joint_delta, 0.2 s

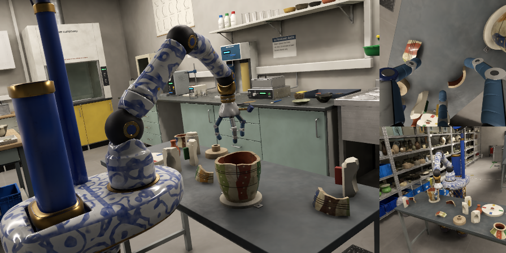R joints 1 40 22 86 -17 56 -154, 572 125 170, 1 0 -100, -100 1 -1, 95, tips 0 -56 146, 48 28 147, -48 28 146. Torso joints 575. Base. Camera -279 -873 499, 53 82 -20, 82 -56 -13

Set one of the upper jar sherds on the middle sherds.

R458592500357475537482501t500500500i500500500m500500500 B500500500
